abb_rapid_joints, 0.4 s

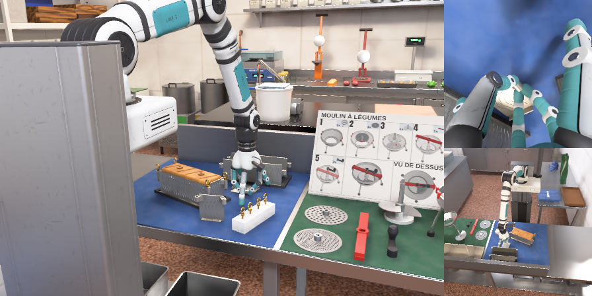R joints 12 68 86 0 26 -94, 602 -117 18, 0 0 -100, 15 99 0, 9, tips 0 -12 146, 98 -32 140, 5 11 145, -7 11 145, -98 -32 141. Torso joints 926. Base. Camera -588 -529 552, 88 37 -29, 38 -92 -2
MoveAbsJ [12.3,67.8,86.4,0.2,25.8,-93.7], vmax, fine, tool0;
g_MoveTo 9.0;
Set_thumb [0.0,-11.6,145.5];
Set_index [98.2,-31.8,140.5];
Set_middle [5.4,11.4,145.5];
Set_ring [-6.7,11.4,145.4];
Set_little [-98.5,-31.9,140.5];
Set_torso [926.3];
Set_base [0.0,0.0,0.0];

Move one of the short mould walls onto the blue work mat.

MoveAbsJ [12.2,65.5,88.0,0.2,26.5,-93.7], vmax, fine, tool0;
g_MoveTo 11.6;
Set_thumb [0.0,15.5,124.5];
Set_index [92.1,-29.8,144.1];
Set_middle [-4.6,-12.1,128.5];
Set_ring [5.3,-11.6,128.4];
Set_little [-91.1,-29.6,144.5];
